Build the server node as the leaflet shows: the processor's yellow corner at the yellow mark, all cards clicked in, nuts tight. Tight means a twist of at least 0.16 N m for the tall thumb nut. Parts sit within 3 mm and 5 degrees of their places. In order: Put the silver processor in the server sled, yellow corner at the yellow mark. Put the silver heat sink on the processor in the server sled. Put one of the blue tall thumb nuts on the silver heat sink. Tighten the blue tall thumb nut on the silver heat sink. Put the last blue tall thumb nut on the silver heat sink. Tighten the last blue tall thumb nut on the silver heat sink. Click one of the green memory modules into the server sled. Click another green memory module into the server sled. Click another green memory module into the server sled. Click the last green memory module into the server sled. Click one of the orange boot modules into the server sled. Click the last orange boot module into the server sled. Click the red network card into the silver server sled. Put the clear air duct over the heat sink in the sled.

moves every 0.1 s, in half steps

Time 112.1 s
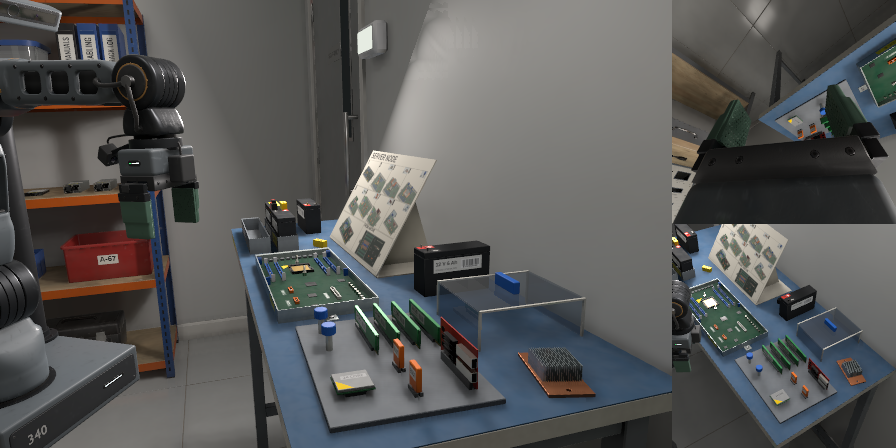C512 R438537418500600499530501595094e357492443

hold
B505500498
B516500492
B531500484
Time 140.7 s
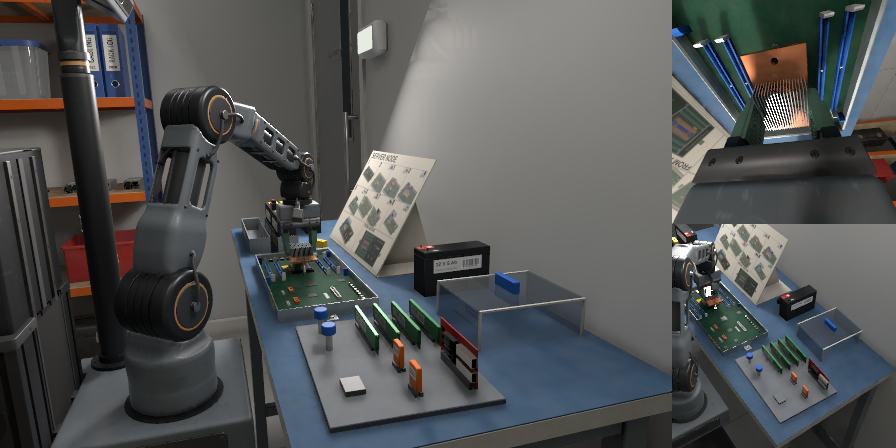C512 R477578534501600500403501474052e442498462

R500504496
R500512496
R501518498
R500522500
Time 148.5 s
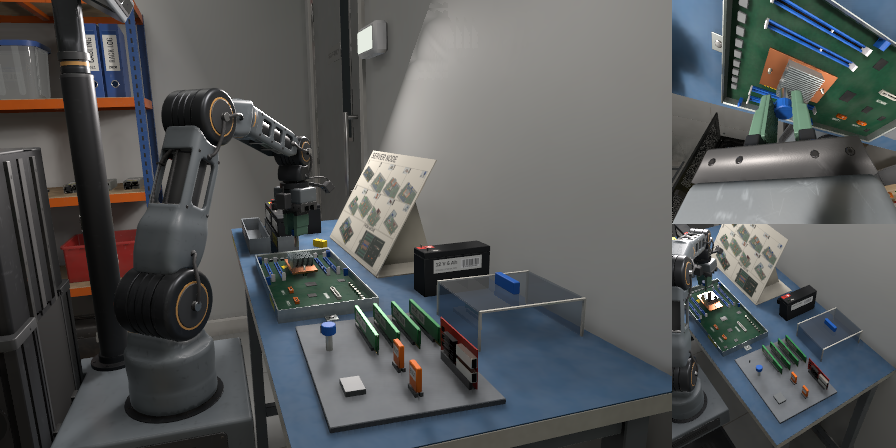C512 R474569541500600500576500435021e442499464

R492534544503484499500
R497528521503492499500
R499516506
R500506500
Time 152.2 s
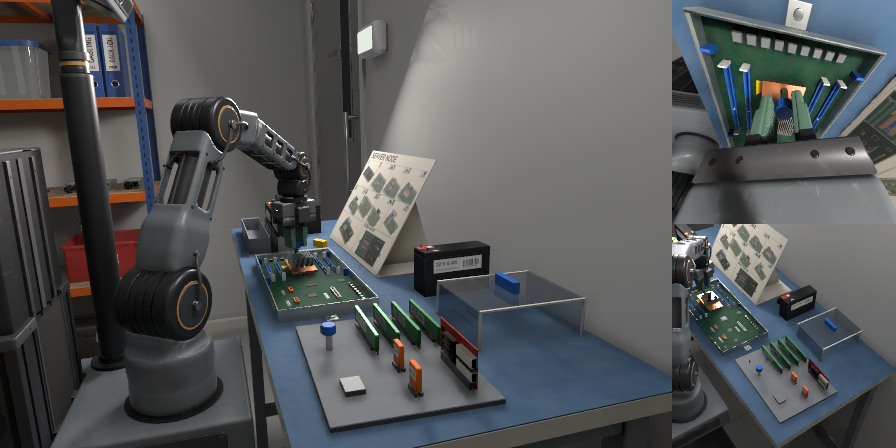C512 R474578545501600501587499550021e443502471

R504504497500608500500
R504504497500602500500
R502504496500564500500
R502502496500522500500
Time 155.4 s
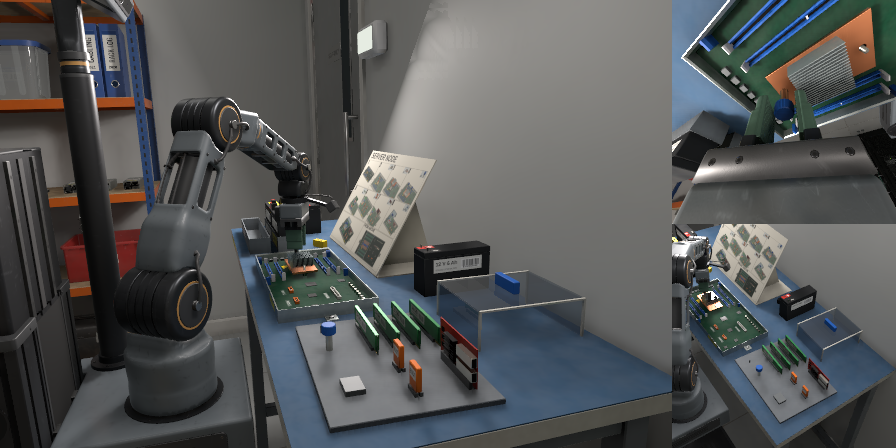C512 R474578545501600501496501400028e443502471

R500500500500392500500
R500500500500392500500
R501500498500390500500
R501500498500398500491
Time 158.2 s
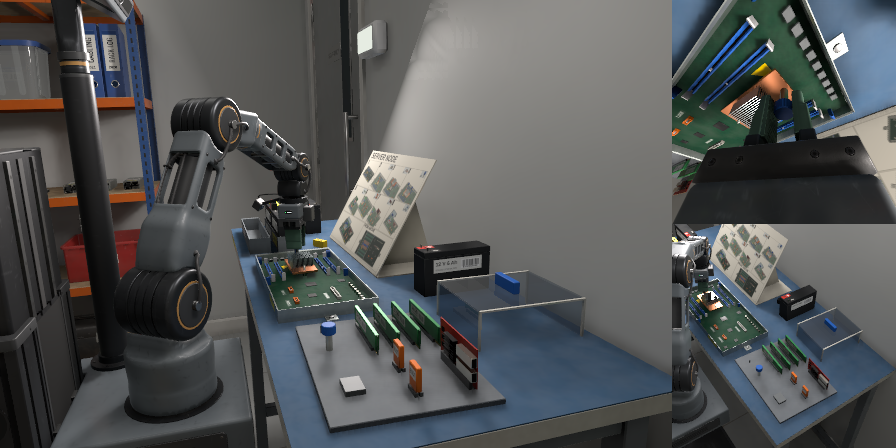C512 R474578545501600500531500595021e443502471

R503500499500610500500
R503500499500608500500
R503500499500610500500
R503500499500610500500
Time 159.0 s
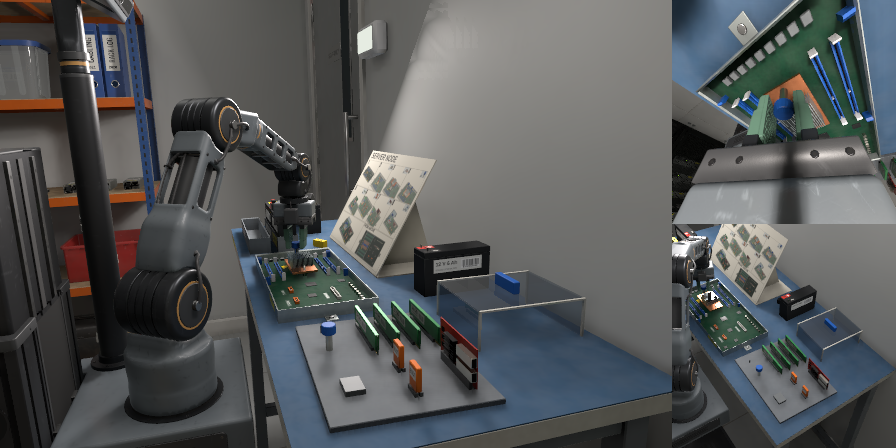C512 R474578545500600500599500484029e443502471

R501500498500504500500
R500500500
hold
hold
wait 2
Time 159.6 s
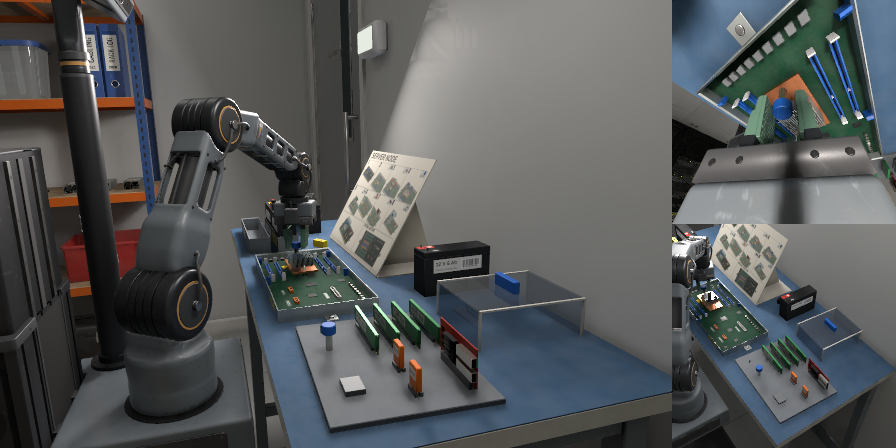C512 R474578545500600500599500483028e444502471

R500500500500452500500
R500500500500406500500
R500500500500394500500
R500500500500392500500
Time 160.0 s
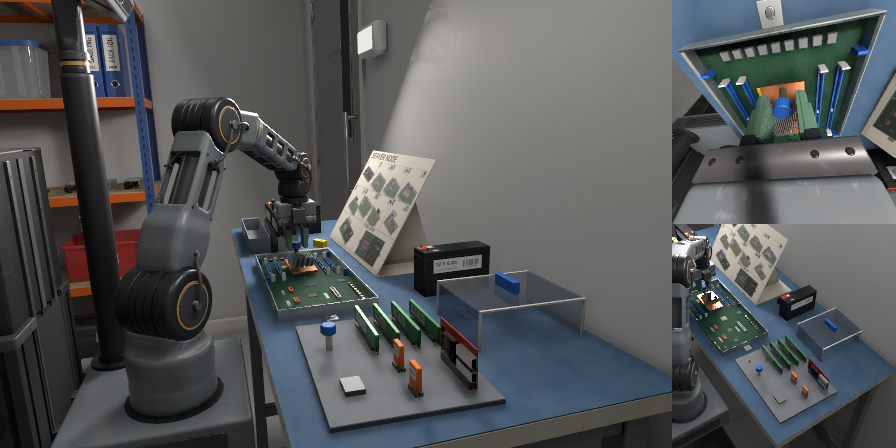C512 R474578545501600500592499538028e443502471

R500500500500392500500
R501500498500390500500
R501500498500390500500
R500500500500392500500
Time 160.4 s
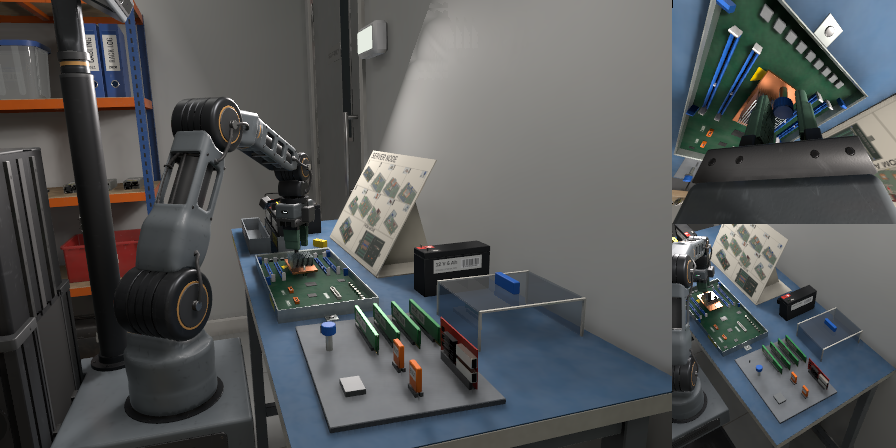C512 R474578545501600500534499594028e443502471

R500500500500390500500
R500500500500390500500
R500498500500392500500
R500500500500390500500
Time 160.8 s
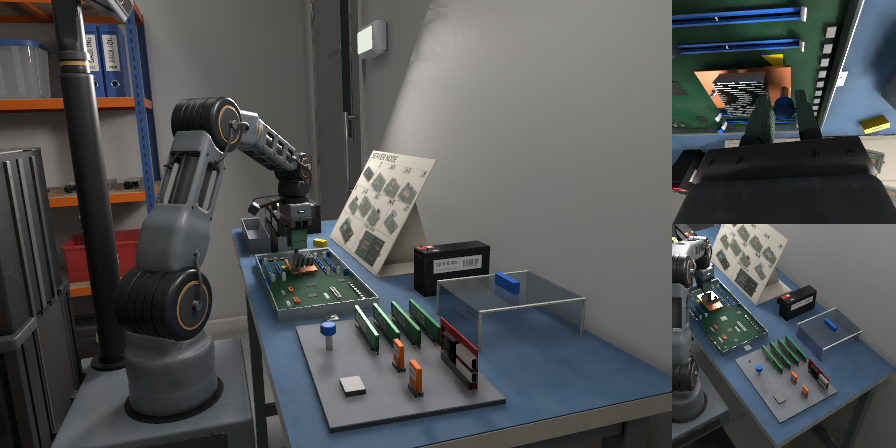C512 R474578545501600501452500588028e443502471

R500500500500392500500
R500500500498390499500
R500500500498392499500
R500500500500392500500
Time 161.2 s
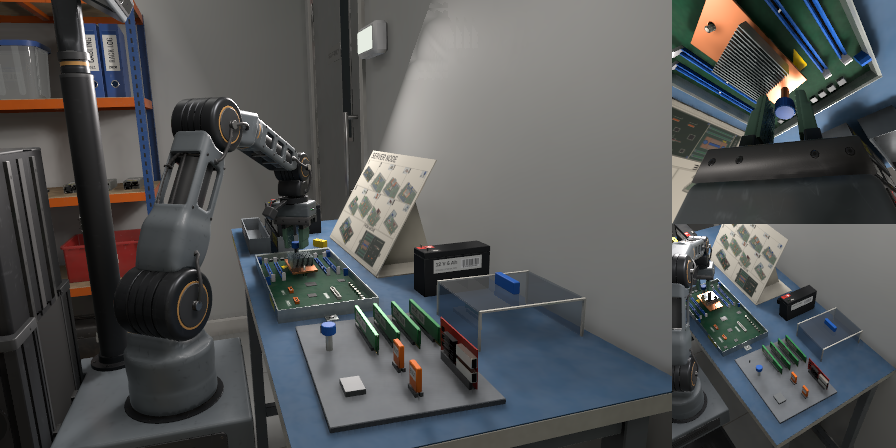C512 R474578545501600500403501523028e443502471

R501500498500392500500
R501500498500392500500
R500500500500390500500
R500500500500392500500
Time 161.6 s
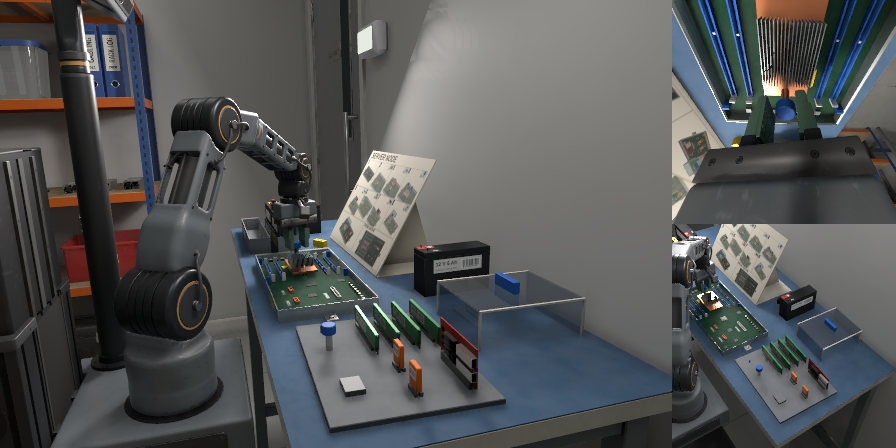C512 R474578545501600501417501444028e443502471

R498500499500392500500
R500500500498390499500
R500498500498390499500
R500500500500392500500
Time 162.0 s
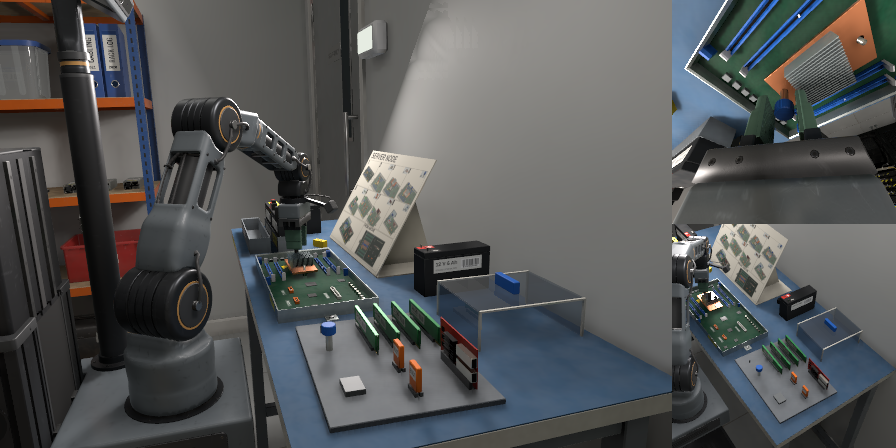C512 R474578545501600500476500403028e443502471

R500500500500390500500
R500500500500392500500
R500500500499390502500
R500500500500398500490
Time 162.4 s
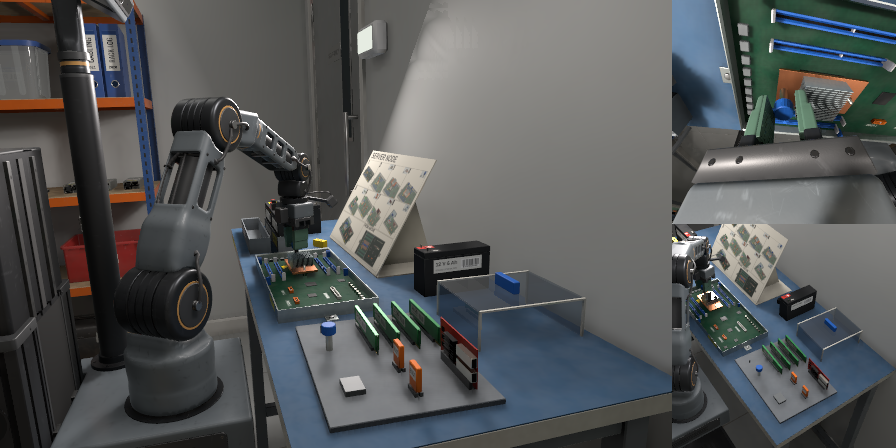C512 R474578545501600500564500423028e443502471

R500500500500438500500
R500498500500488500500
R500500500500544500500
R503500499500588500500
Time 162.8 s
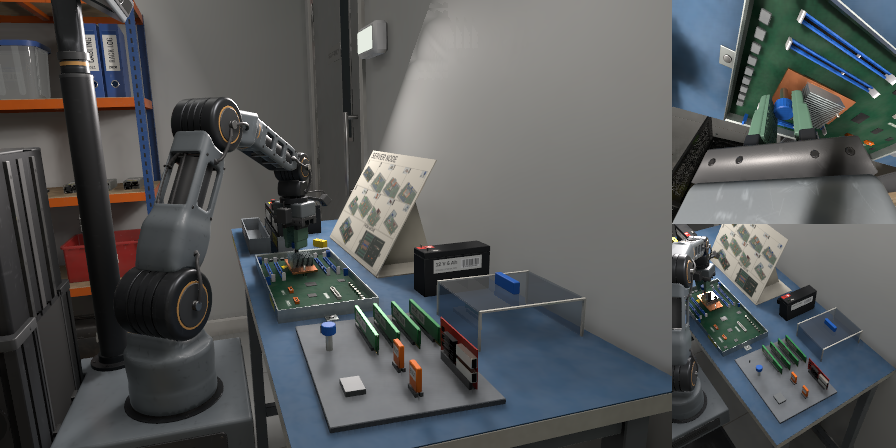C512 R474578545501600500574500432022e443502471

R501500498500606500500
R501500498500608500496
R501500498500610500500
R501500498500610500500
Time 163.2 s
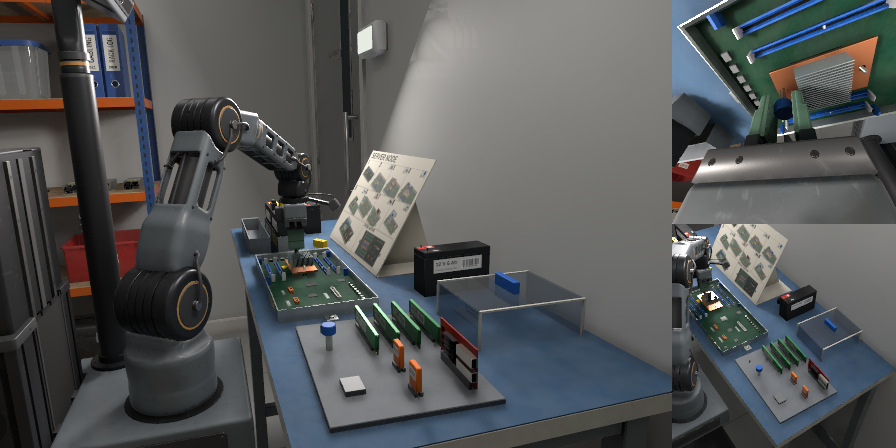C512 R474578545500600500501500400021e443502471

R501500498500610500500
R502500501500608500500
R502498501500608500500
R502498501500608500500
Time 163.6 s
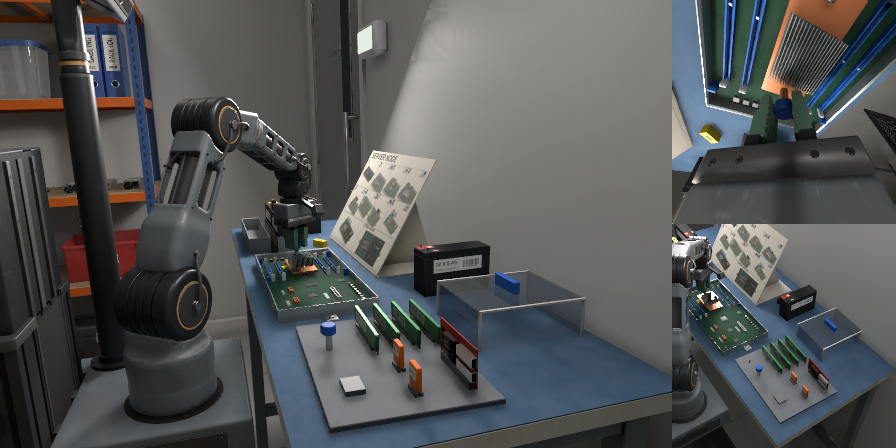C512 R474578545500600500433500426021e443502471

R502498501500608500500
R502498501500608500500
R502498501500608500500
R502498501500610500500
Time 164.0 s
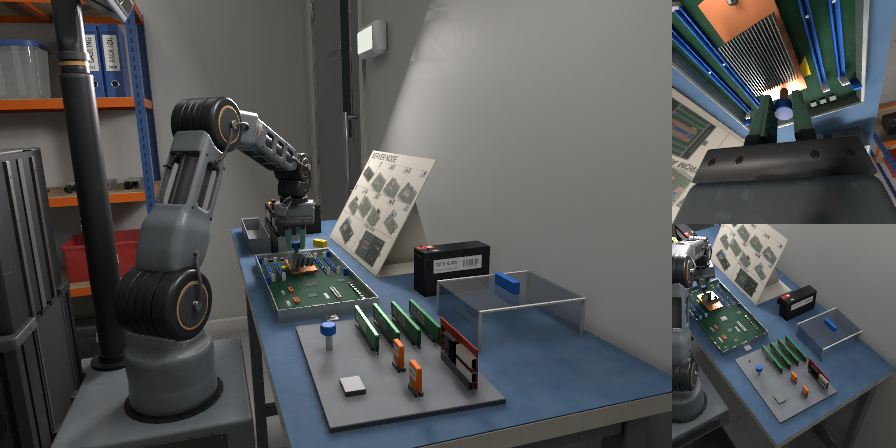C512 R474578545500600500401500510021e443502471

R502498501500608500500
R503498499500610500500
R503498499500610500500
R503498499500608500500
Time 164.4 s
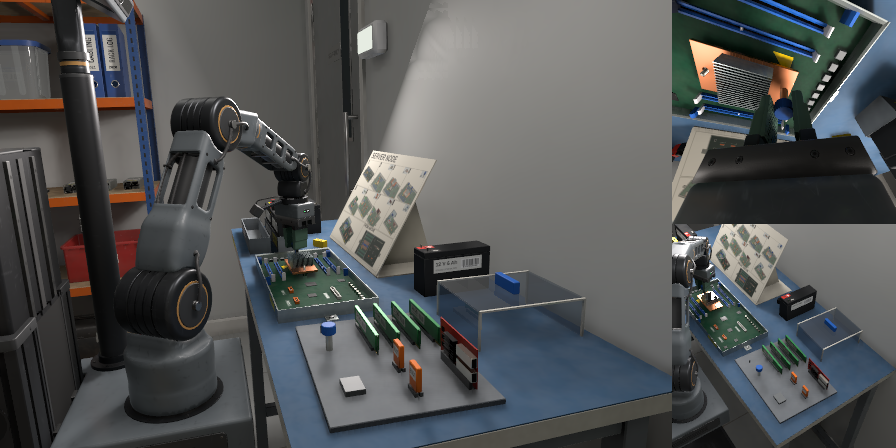C512 R474578545500600501440500580021e443502470

R503498499500610500500
R503498499500610500500
R503498499500610500500
R503498499500608500500
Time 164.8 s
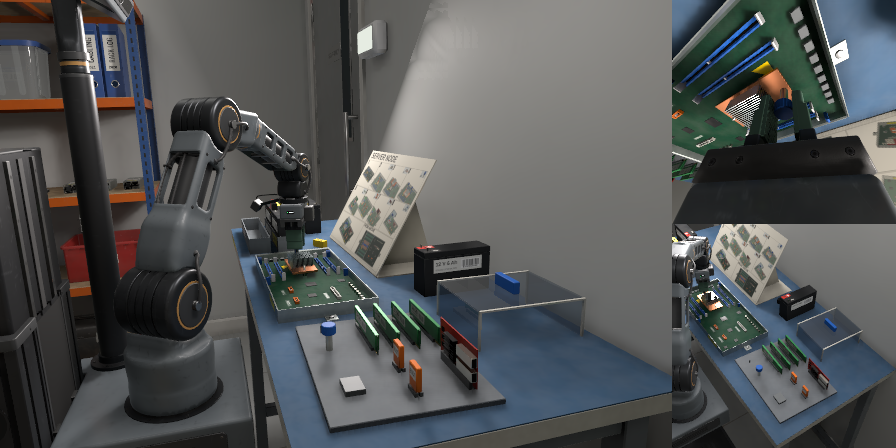C512 R474578545501600501520499598021e443502471

R503498499500608500500
R503498499500608500500
R503498499500610500500
R503498499500608500500
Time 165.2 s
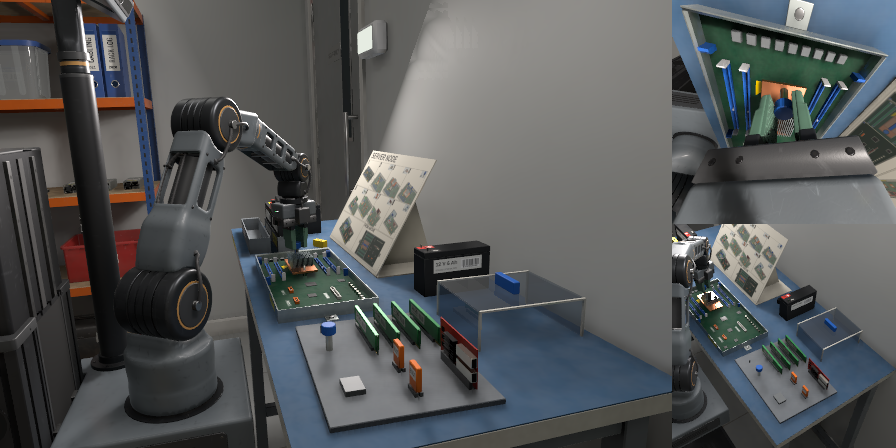C512 R474578545501600500586499551021e443502471

R503498499500608500500
R503498499500602500510
R503498499500564500507
hold
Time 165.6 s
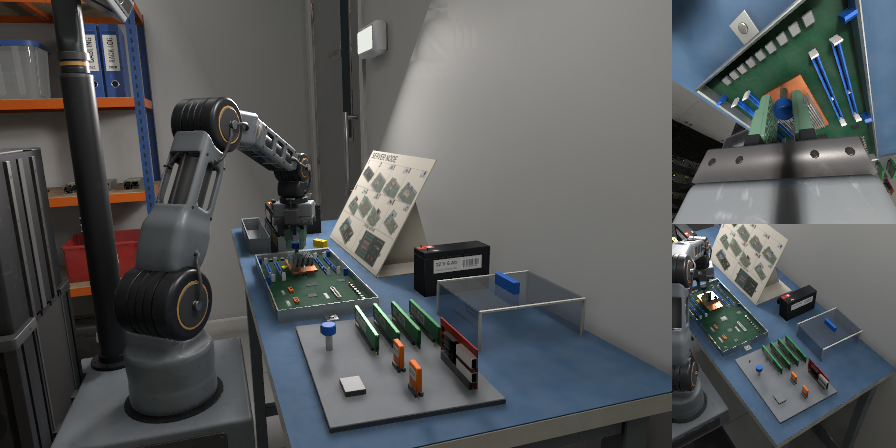C512 R474578545501600500599499485021e443502471

hold
hold
hold
hold
hold
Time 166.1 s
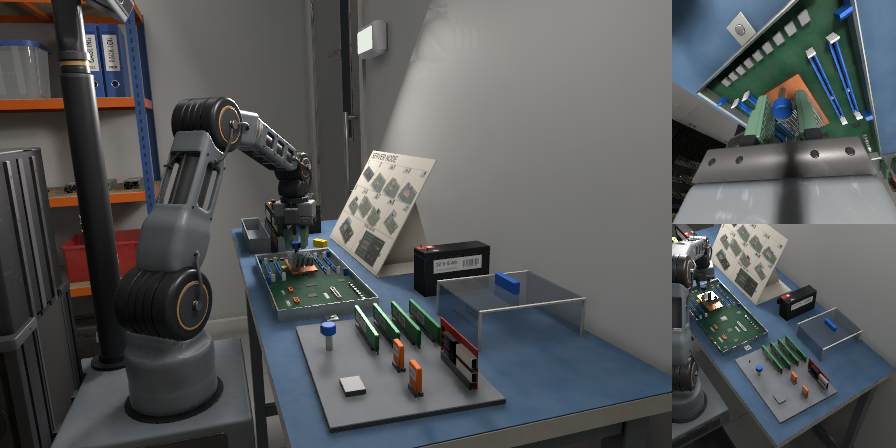C512 R474578545501600500599499484028e443502471

R500500500500454500500
R500500500500408500500
R500500500500392500500
R500500500500392500500
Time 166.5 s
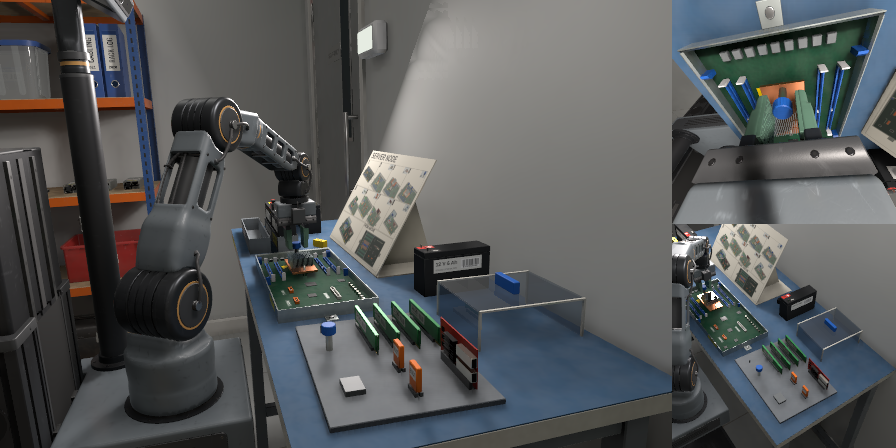C512 R474578545501600500592499538028e443502471

R501500498500392500500
R501500498500392500500
R500500500500390500500
R500500500500392500500
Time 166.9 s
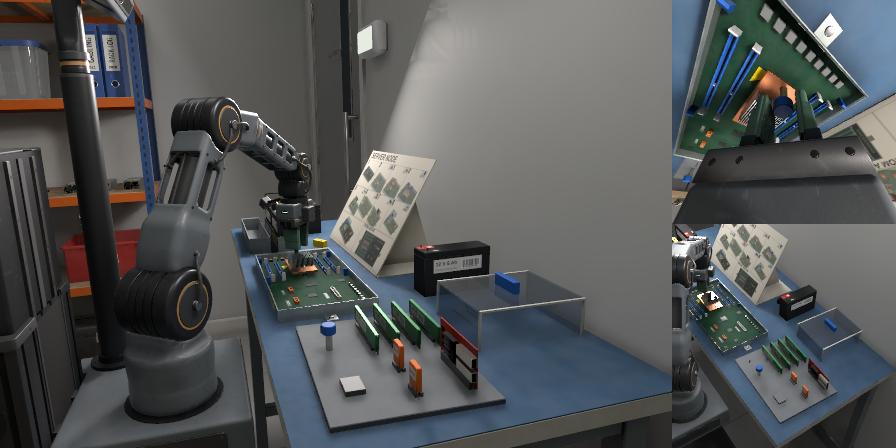C512 R474578545501600501543499590028e443502471

R500500500500390500500
R500498500500392500500
R500500500498392499500
R500500500498392499500
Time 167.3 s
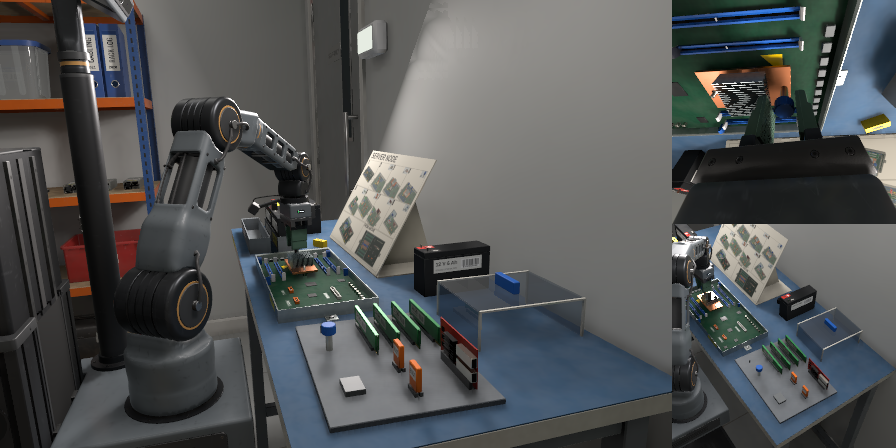C512 R474578545501600500453500588028e443502471

R500500500500390500500
R500500500500390500500
R500500500500392500500
R500500500499392502500
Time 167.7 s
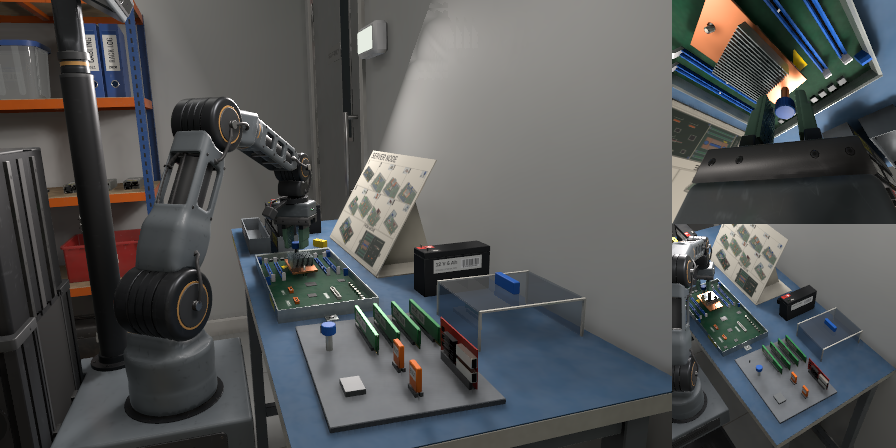C512 R474578545501600501403501524028e443502471

R501498498500390500500
R500500500500392500500
R498500499500392500500
R500500500500392500500
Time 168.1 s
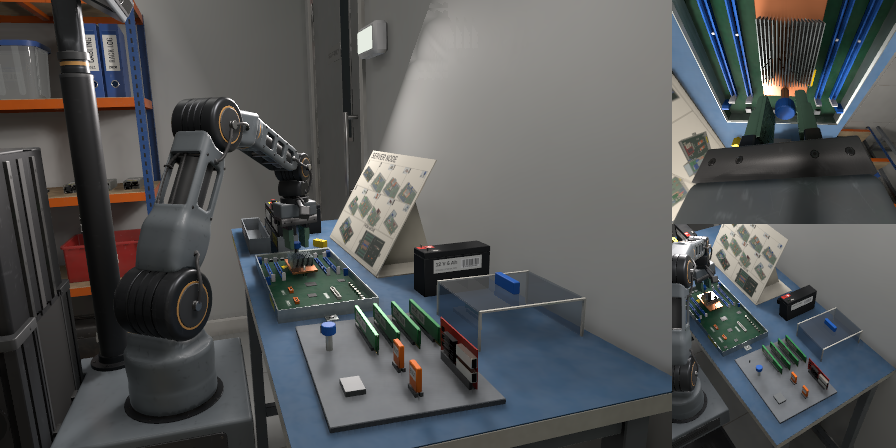C512 R474578545500600500417501444028e443502471

R500498500500390500500
R500500500500390500500
R500500500500392500500
R500500500500392500500
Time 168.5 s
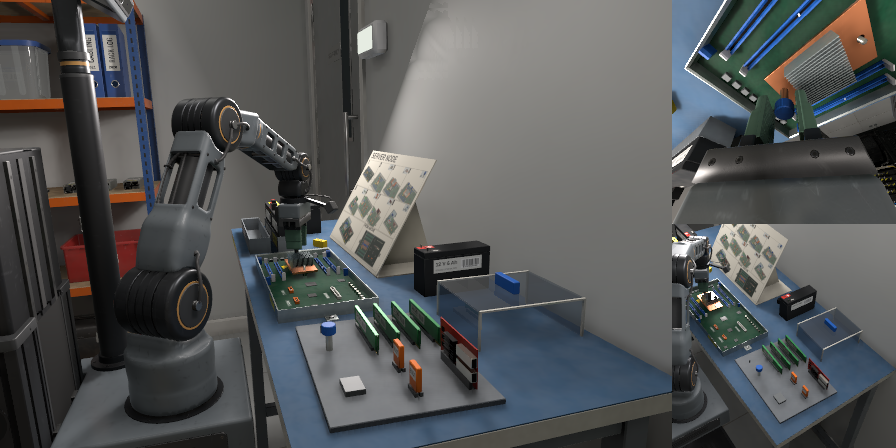C512 R474578545500600500486500401028e443502471

R500500500500392500500
R500500500500390500500
R500500500500392500500
R500500500500398500484
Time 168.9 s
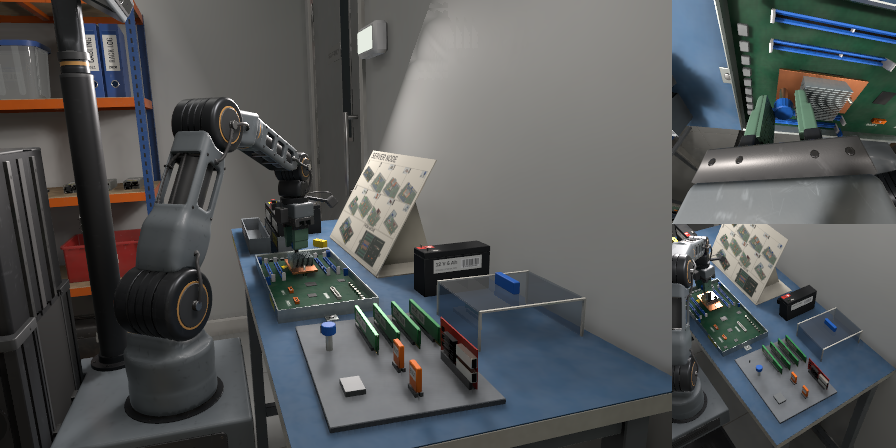C512 R474578545501600500564500423028e444502471

R500500500500438500500
R501498498500486500500
R501498498500544500500
R500500500500588500500
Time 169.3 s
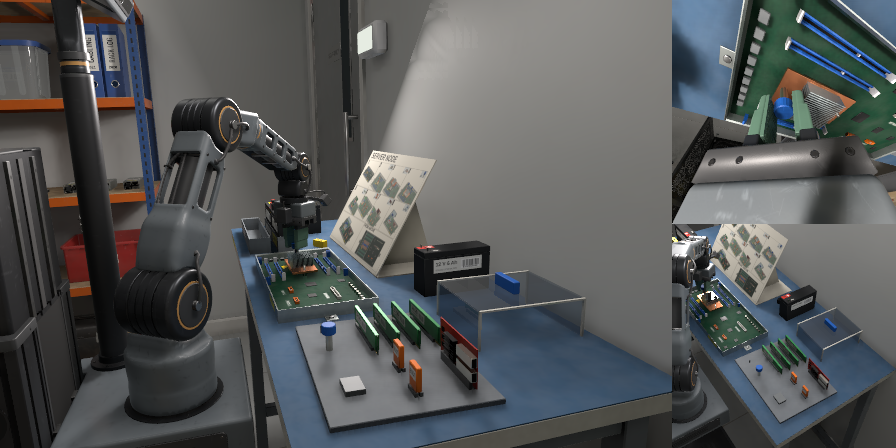C512 R474578545501600500573500432021e443502471

R501500498500604500500
R501500498501610498500
R501500498501612498500
R501500498500610500500
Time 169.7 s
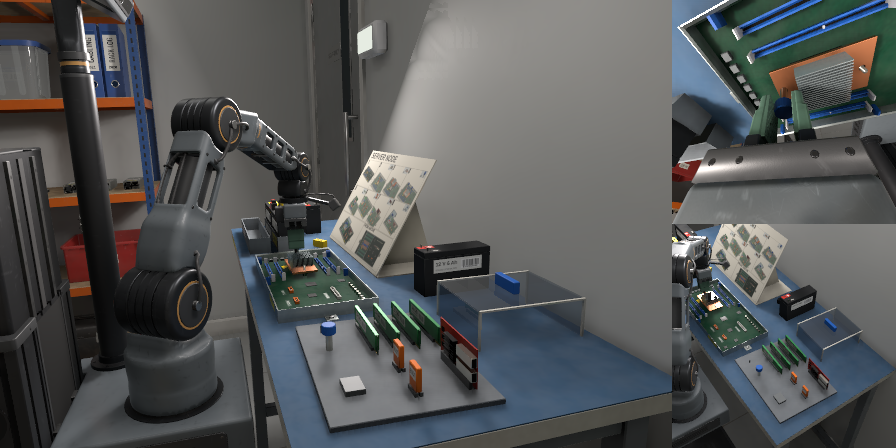C512 R474578545501600500500500400021e443502471

R500500500500610500500
R502500501500610500500
R502500501500610500500
R502500501500610500500
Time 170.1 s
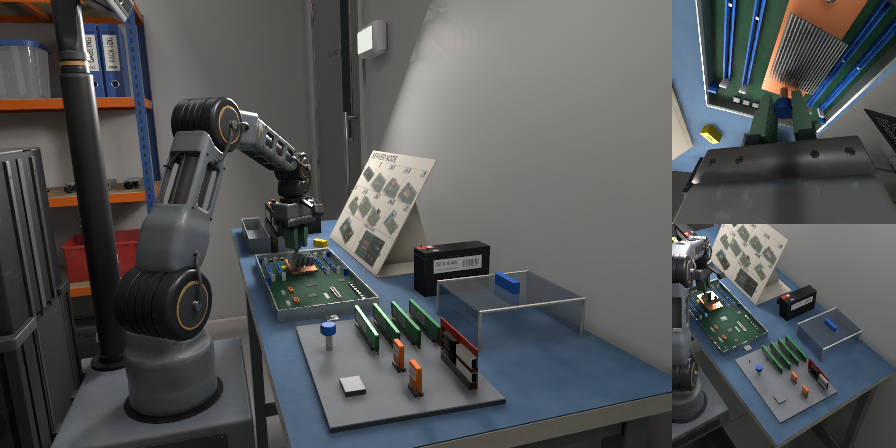C512 R474578545501600500425500434021e443502471

R502500501500608500500
R502500501501608498500
R502500501501608498500
R502500501500608500500
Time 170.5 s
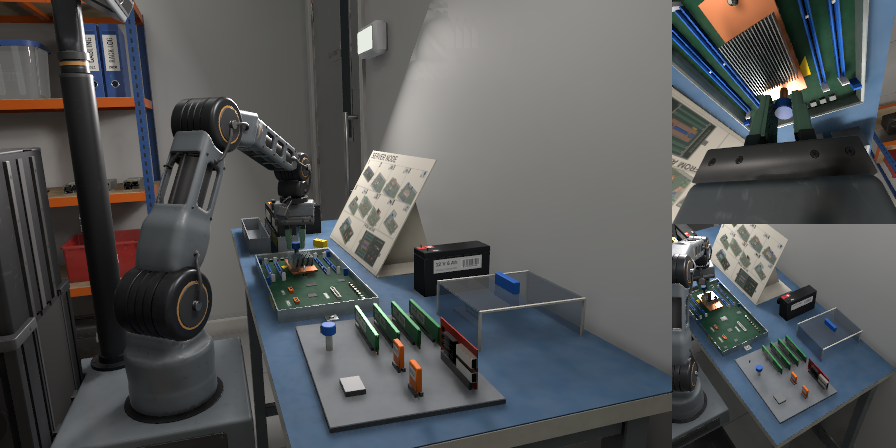C512 R474578545500600500400500510021e443502471

R502500501500610500500
R503500499501608498500
R503500499501608498500
R503500499500610500500
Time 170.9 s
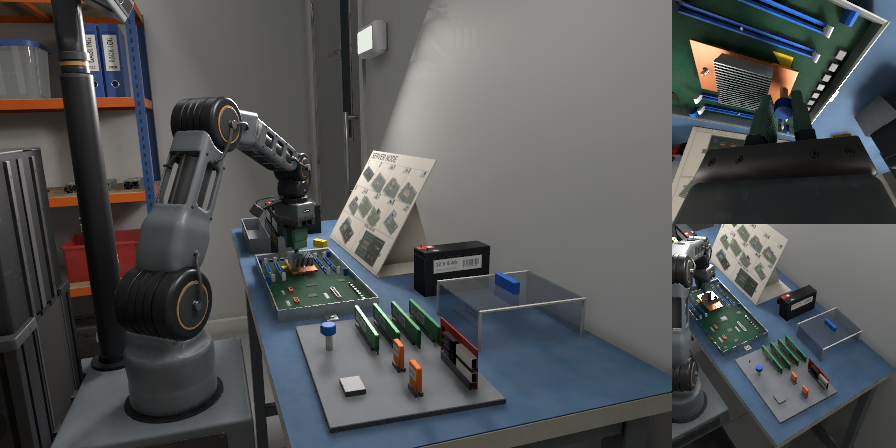C512 R474578545500600500441500580021e443502471

R503500499500610500500
R503500499500610500500
R503500499500608500500
R503500499500610500500
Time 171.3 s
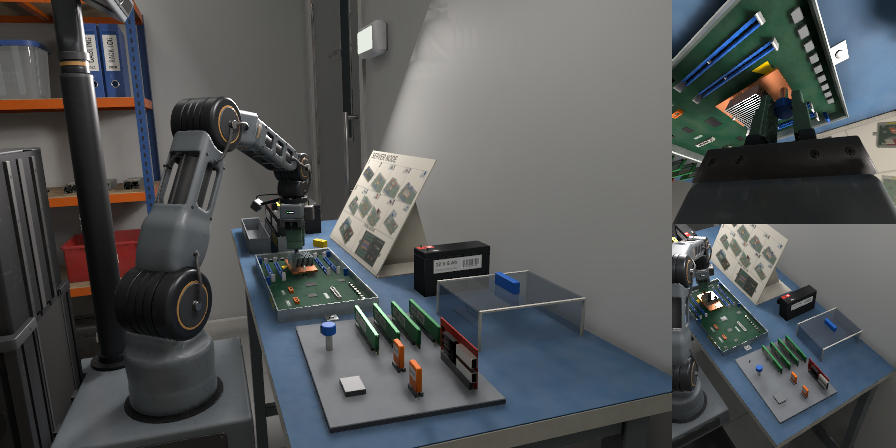C512 R474578545500600501520499598021e443502471

R503500499500610500500
R503498499500608500500
R503498499500608500500
R503498499500610500500
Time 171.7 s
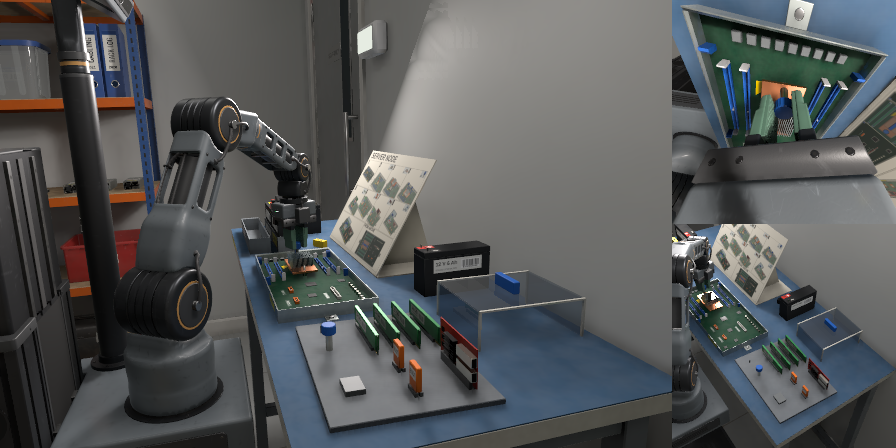C512 R474578545501600501586499551021e443502471

R503498499500610500500
R503498499500600500510
R503498499500562500507
hold
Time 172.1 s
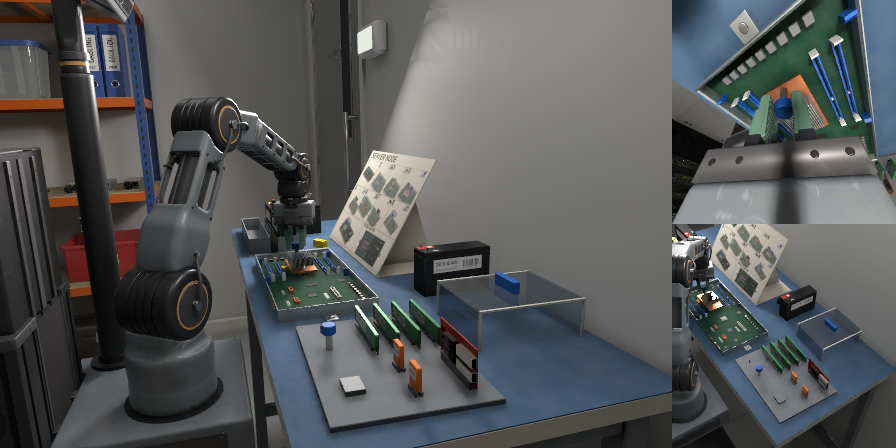C512 R474578545501600500599499484021e443502471

hold
R503498499500500500500
R500500500
hold
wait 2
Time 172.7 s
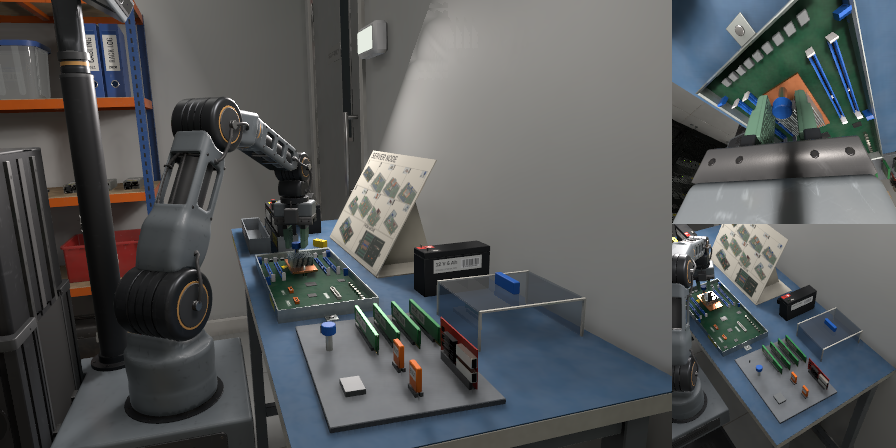C512 R474578545501600500599499483028e443502471

R500500500500454500500
R500500500500410500500
R500500500500396500500
R500500500500394500500
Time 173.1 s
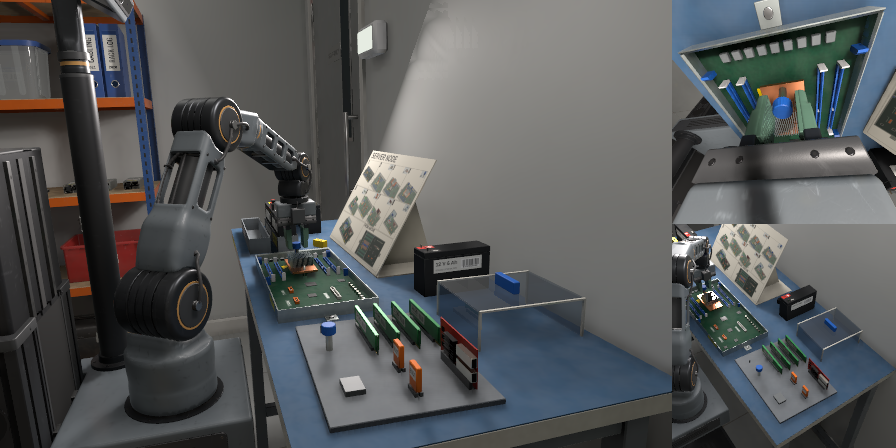C512 R474578545501600500593499536028e443502471

R501500498500394500500
R501500498500394500500
R500500500500394500500
R500500500500394500500
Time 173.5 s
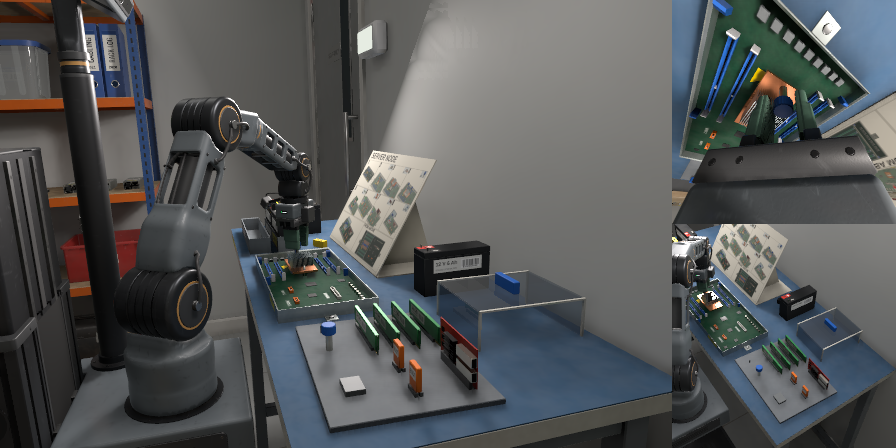C512 R474578545501600501538499593028e443502471

R500500500500396500500
R500500500498396499500
R500500500498396499500
R500500500500396500500
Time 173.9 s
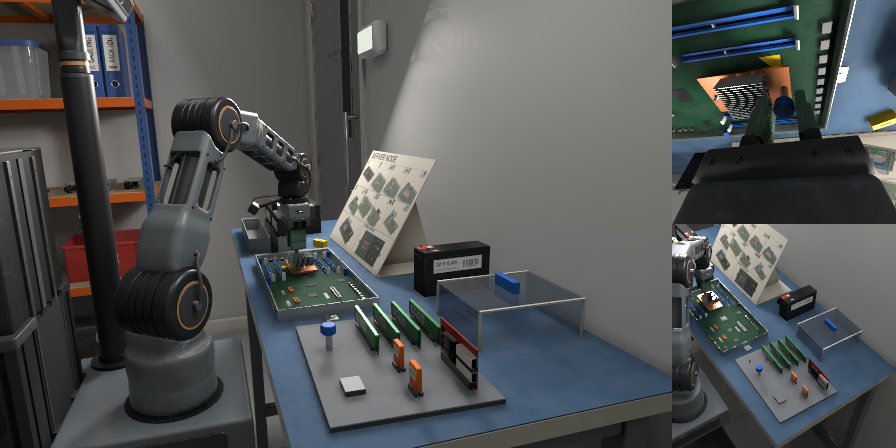C512 R474578545501600500460500592028e443502471

R500498500500394500500
R500498500500394500500
R500500500499394502500
R501500498500396500500
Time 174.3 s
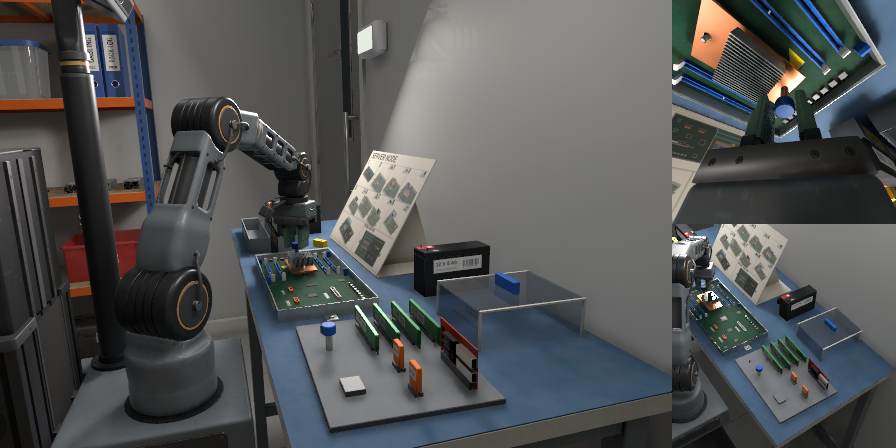C512 R474578545501600500406500534028e444502471

R500500500500394500500
R498500499500400500484
R500500500500440500500
R500500500500488500500
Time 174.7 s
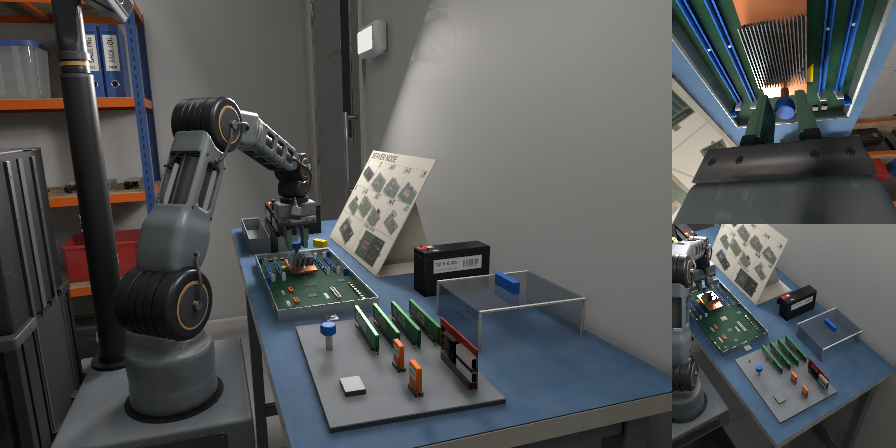C512 R474578545501600500404501471028e443502471

R500500500500544500500
R502500501500586500500
R502500501500604500500
R502500501500608500500
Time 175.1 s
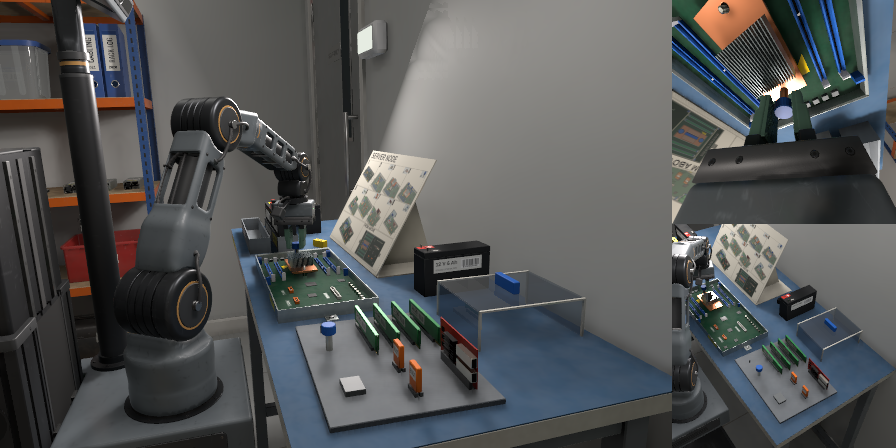C512 R474578545500600500400500510021e443502471

R502500501500608500500
R502500501500608500500
R502500501500608500500
R503500499500608500500
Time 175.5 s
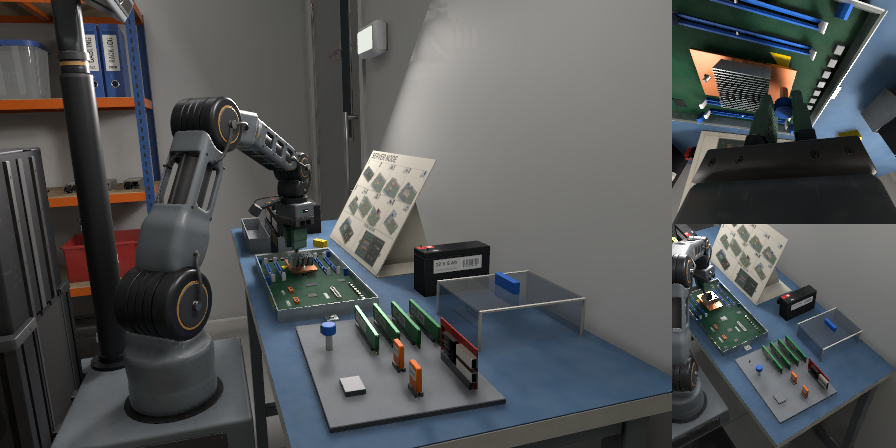C512 R474578545501600500447500585021e443502471

R504500500500608500500
R504500500500608500500
R503500499500610500500
R503500499500608500500
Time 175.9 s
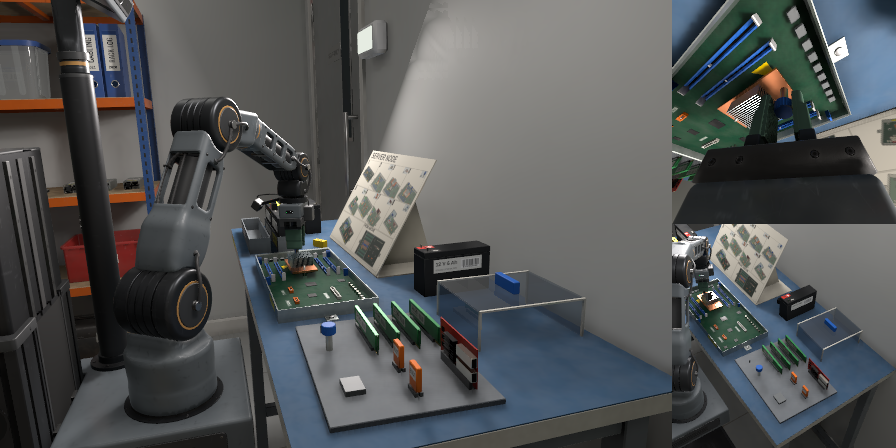C512 R474578545501600500514500599021e443502471

R503500499500610500500
R503500499500610500500
R500500500500610500500
R502500501501600498500
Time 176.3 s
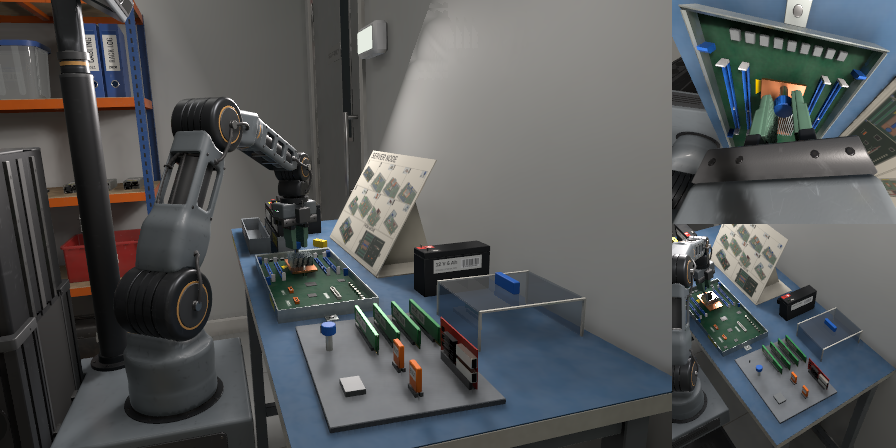C512 R474578545500600500587500549021e443502471

R502500501501564498500
R501500503500526500500
R501500503500508500500
hold
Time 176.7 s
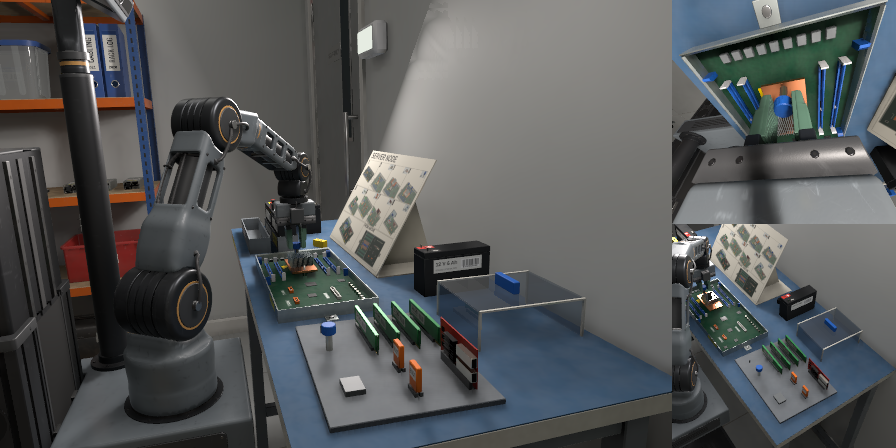C512 R474578545501600500597499523021e443502471

R502500501500508500500
R502500501500544500500
R502500501501576498500
R502500501501558498500
